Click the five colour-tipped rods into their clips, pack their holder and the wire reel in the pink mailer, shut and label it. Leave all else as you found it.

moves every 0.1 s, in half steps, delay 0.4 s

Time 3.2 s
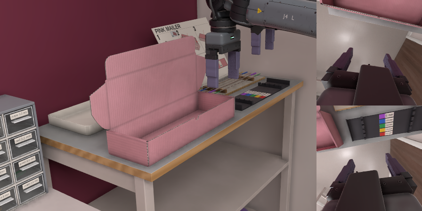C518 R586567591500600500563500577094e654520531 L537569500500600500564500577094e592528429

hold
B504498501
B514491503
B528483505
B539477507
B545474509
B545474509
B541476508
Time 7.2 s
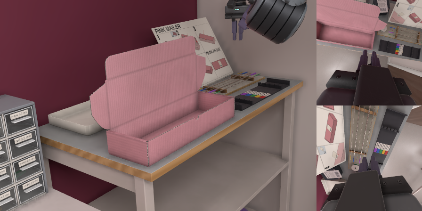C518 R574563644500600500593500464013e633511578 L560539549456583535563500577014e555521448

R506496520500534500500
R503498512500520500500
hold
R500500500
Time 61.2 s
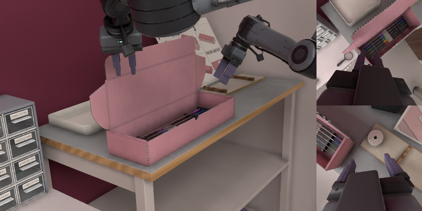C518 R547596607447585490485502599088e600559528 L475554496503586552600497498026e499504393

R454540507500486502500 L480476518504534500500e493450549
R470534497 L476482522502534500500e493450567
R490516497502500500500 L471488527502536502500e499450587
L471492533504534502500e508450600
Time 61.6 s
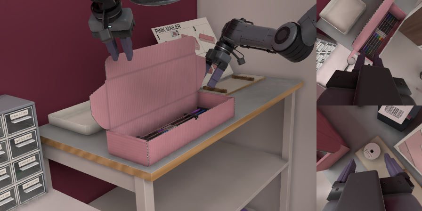C518 R534601613448582478462501592088e593549542 L473546498518584551596498471026e497494399

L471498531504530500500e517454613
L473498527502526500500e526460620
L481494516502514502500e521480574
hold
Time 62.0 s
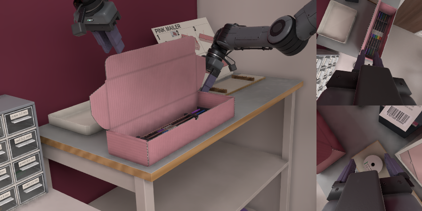C518 R530605613448582477459500591088e592547544 L467543503531583547584499446026e497483417

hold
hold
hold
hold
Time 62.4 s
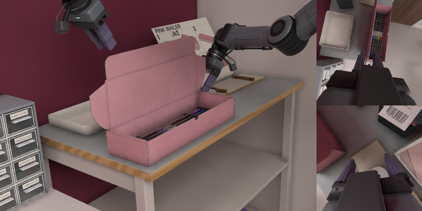C518 R530605613448582477460500591088e592547544 L463542507536582544577500436026e501478433

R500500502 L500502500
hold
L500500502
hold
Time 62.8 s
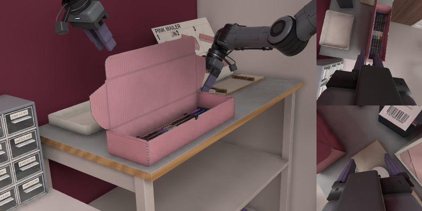C518 R530605613448582477460500591088e592547544 L463542507536582544577500437026e501478433

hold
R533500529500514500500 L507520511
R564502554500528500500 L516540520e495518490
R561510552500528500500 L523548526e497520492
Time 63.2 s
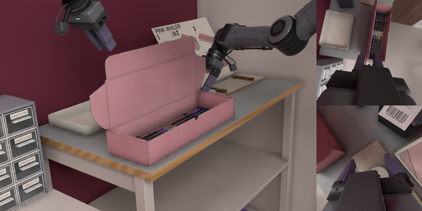C518 R530605613448582477460500591088e592547544 L463543507536582544577500437026e501478433

R533520533500520500500 L520546524
R501526514500510500500 L517544524
R486528501 L516542522
R488518497 L512526515
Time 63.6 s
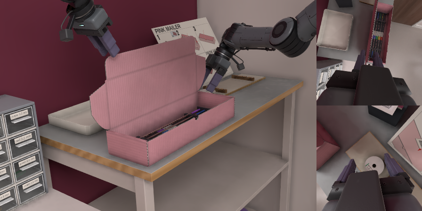C518 R539605621446582484472500596088e594548544 L465548510536582544577500436026e500480433

R496506498 L502508504
R498500500
R498500500500500500460 L498500500500500500474
R500500500500500500460 L500500500
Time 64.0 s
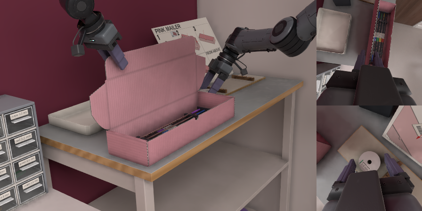C518 R539611623445582488478500598088e595548546 L469558516536582544577500437026e500487434

R500500500500500500460
R500500500500500500460
R500500500500500500460
R500500500500500500490
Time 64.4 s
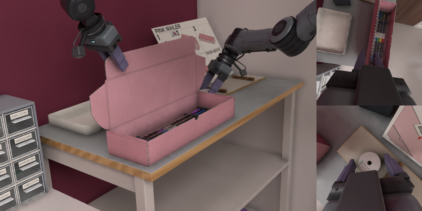C518 R539611623445582488479500598084e594548546 L469558516536582544577500437026e500487434

R500500500500500500490
R500500500500500500490
hold
hold
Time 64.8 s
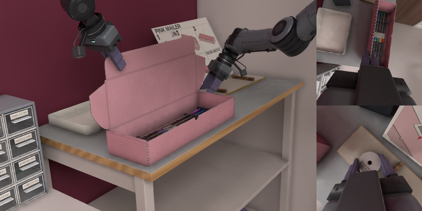C518 R539611623445582488479500598061e594548546 L469558515536582544577500437007e500487434

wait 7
Re511512493
Re517518492
Re516516496
hold
Re514510503
Re521510508
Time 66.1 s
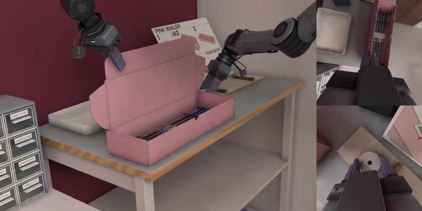C518 R539611623445583488478500598061e596549546 L469558515536582544577500437006e500487434

Re519508510
Re518504514
R500500500e520504516
Re522502520
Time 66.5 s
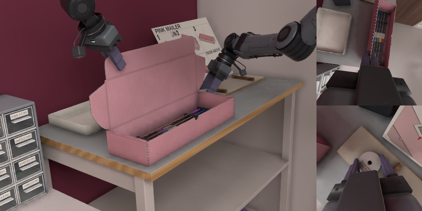C518 R539611623445583488479500598061e600552546 L469558515536582544577500437006e500487434

Re522502524
Re525500528
Re527496529
Re527494531
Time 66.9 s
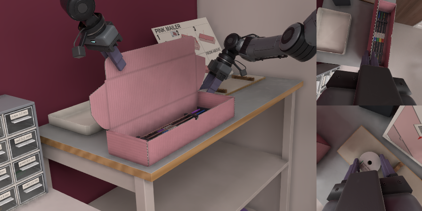C518 R539611623445582488479500598061e604553550 L469558515536582544577500437006e500487434

Re529492533
Re530490535
Re530488535
Re528488535
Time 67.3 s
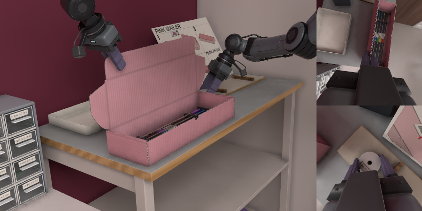C518 R539611623445582488479500598061e609553556 L469558515536582544577500437006e500487434

Re525484534
Re525482532
R502494502e525484526 L500500500500500502500
R516460498500506500500e525508506 L502506500503500506500
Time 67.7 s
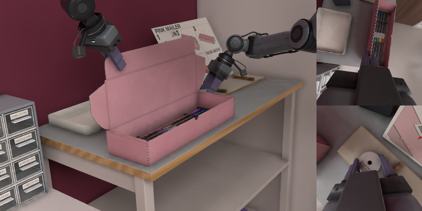C518 R539611623445582488479500598061e616550564 L469558515536582544577500437006e500487434

R531426491500512500500e524526483 L502508498507500509500
R544432481500514500500e534530480 L504510496512500515500
R550452473502512500500e577522504 L504510496516500519500
R552466459500510500500e612512519 L506512495518500520500
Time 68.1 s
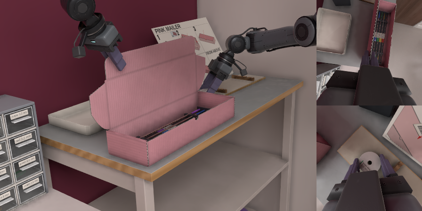C518 R540608623444582489481500598061e621549568 L469558516535582545577502437006e499487432

R560470442498510500500e622510510 L506512495520500524500
R559470428498512502500e616510494 L507512493525500528500
R542474417498514502500e601506488 L507514493525500528500
R513480412498514500500e578496494 L506514495527500527500
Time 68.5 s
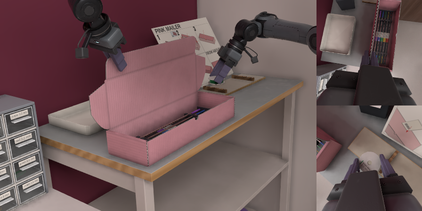C518 R551596617444583496491499600061e637554568 L470558515524582553576518438007e497490417

R473486414500514500500e536494502 L504516498527500529500
R447492417500514502500e503494508 L506516495527500529500
R438496420500514502500e483496510 L506516495525500528500
R438498422500514502500e463508496 L504516496525500528500
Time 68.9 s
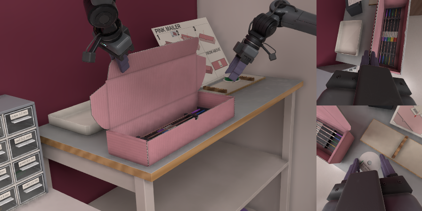C518 R559591599444583501502500600061e659555566 L471558514508575566569543443007e497495400

R438498422500512502500 L504518498525502528500
R438498420500512500500 L504518498525502528500
R440498422500512500500 L506518497525502528500
R438498422500514500500 L506518497525502528500
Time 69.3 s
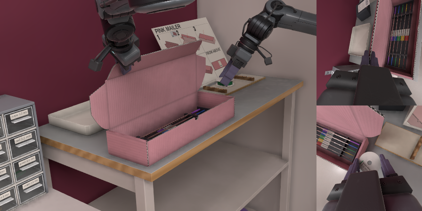C518 R547590581444583507513500599061e656555567 L472559513493562578557567452007e499501388

R438500422500514500500 L504518498525502526500
R438498422500514502500e436524444 L504518498523502526500
R440500422500512500500 L504518498523500526500
R449500429500510500500 L504518498523500526500
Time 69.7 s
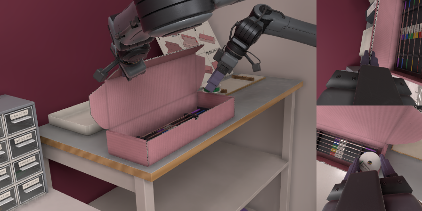C518 R534590566445583512521500598061e645560562 L473561513482546587543583464007e502506382

R472498463 L502518500523500528500
R493498493500502502500 L500518500523500528500
L500518500523500526500
L500518500521500526500
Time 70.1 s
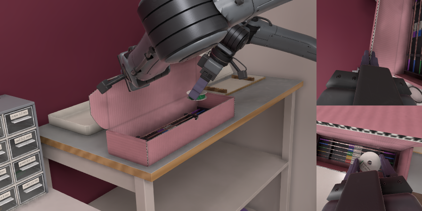C518 R519590546447583518532500595061e628564549 L474562512474523594521596482006e506516379

L500518500521500526500
L500518500523500526500
L500516500523498526500e514546541
L500516498518498522500
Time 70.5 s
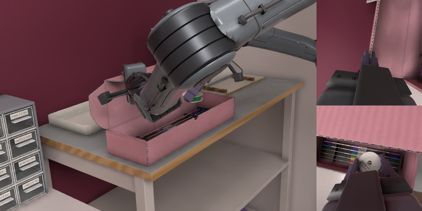C518 R518590545446582519533500594061e627564550 L474564512472503596503600498006e508523381

L500512500509498513500
L500510500
hold
hold
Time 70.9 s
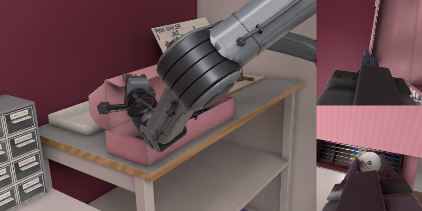C518 R518590545446582519533500594061e627564550 L474566512475478594480597517006e511535390

R496520502 L500506500491498487500
R491540507 L500504500481498476500
R489544509500502500500 L502502498477500472500
R491542509 L502502498477500472500
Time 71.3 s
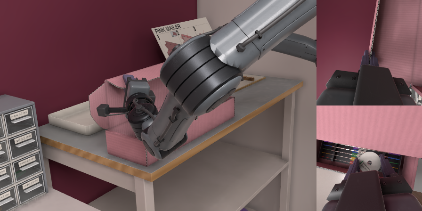C518 R518590545446582519533500594061e627564550 L474566512475477594478596518006e512536391

R491542509 L502502498479500474500
R493536509 L502500500479500474500
R495528507 L502500500477502472500
R496522504 L502500500477502472500
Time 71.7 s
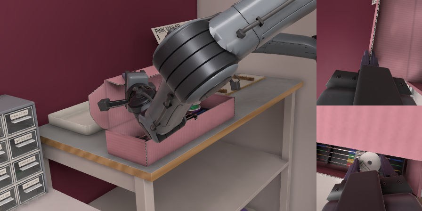C518 R516598547447582519534500594061e629561555 L473565512472493596494600505007e509530385

R496518504 L500500500479502474500
R496516504 L500498500479502474500
R498510502 L502498500477502472500
R500504500500500500521 L502498500479502474519e487464507
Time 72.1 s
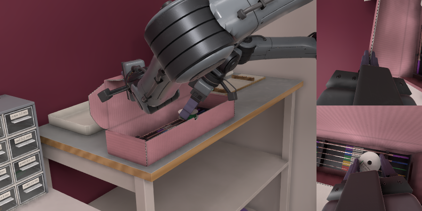C518 R515606548447582519534500594061e629559559 L473563512473514595513598489006e507521380

L502500500488502485500
hold
L502504500500500498500
hold
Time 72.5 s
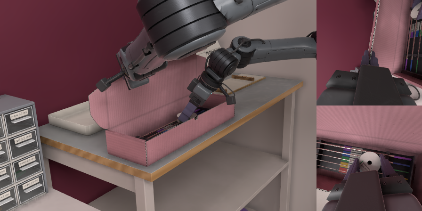C518 R514609549447582519534500594061e629559559 L473562512478537590534590472007e504511379

hold
hold
hold
R504494500 L501496494
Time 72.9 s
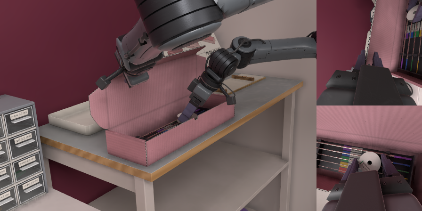C518 R514609549447582519534500594082e629559559 L473562512479539590536588470026e504510379

R521464494 L506478461500502498500
R539432488498500500460e523516486 L511462427495502494500
R547422491498496500460e519522472 L506464417491502489500
R547426507500492500460 L493470430488502485500
